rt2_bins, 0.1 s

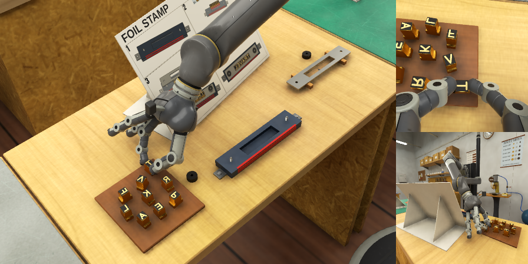R 560 617 42, -3 65 -76, 100 8 3, 15, tips 0 -20 175, 30 117 164, 0 18 177, -30 117 164. Camera -109 920 882, 58 -38 -72, -61 -79 -7

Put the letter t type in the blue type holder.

0 128 128 132 128 128 128 254 128 128 128 128 126 129 128 128 128 128 126 129
